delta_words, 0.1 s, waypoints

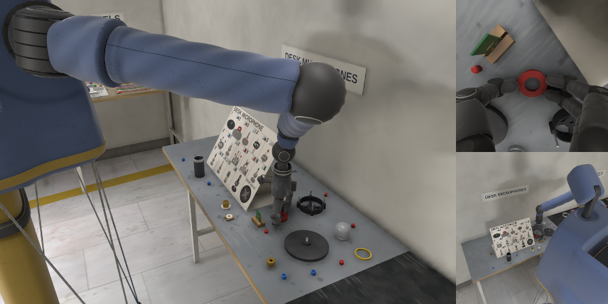R 167 791 1044, 0 100 1, 37 -1 93, 45, tips 0 -35 159, 15 33 160, -15 33 160. Base. Camera 797, -1 45 89, 100 3 0

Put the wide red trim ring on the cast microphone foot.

R right 11 up 25 near 27 ccw 1 close 14t500503498i500497499m500497499 B500501500
